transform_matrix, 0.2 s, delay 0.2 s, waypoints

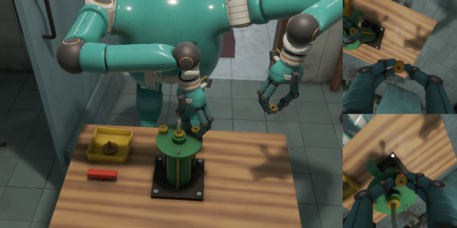R 478 58 203, 10 12 -99, 66 74 15, 25, tips 0 -21 146, 12 21 146, -12 21 147. L 504 266 301, 4 -14 -99, -24 96 -14, 15, tips 0 16 145, 12 -15 145, -12 -17 145. Base. Camera 1347 -26 1049, -74 1 -67, 3 100 -1
right matrix: -0.746 0.659 0.098 0.478 0.666 0.737 0.118 0.058 0.005 0.153 -0.988 0.203; gripper: 0.025; thumb: 0.000 -0.021 0.146; index: 0.012 0.021 0.146; middle: -0.012 0.021 0.147
left matrix: -0.971 -0.236 0.036 0.504 -0.238 0.962 -0.136 0.266 -0.003 -0.141 -0.990 0.301; gripper: 0.015; thumb: 0.000 0.016 0.145; index: 0.012 -0.015 0.145; middle: -0.012 -0.017 0.145
base: 0.000 0.000 0.000

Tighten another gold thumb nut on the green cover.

right matrix: -0.690 0.716 0.107 0.478 0.724 0.682 0.101 0.058 0.000 0.147 -0.989 0.202; gripper: 0.006; thumb: 0.000 -0.007 0.141; index: 0.012 0.011 0.143; middle: -0.012 0.010 0.143
left matrix: -0.973 -0.225 0.039 0.504 -0.229 0.964 -0.138 0.266 -0.007 -0.143 -0.990 0.300; gripper: 0.000; thumb: 0.000 -0.004 0.135; index: 0.012 -0.001 0.140; middle: -0.012 0.001 0.137
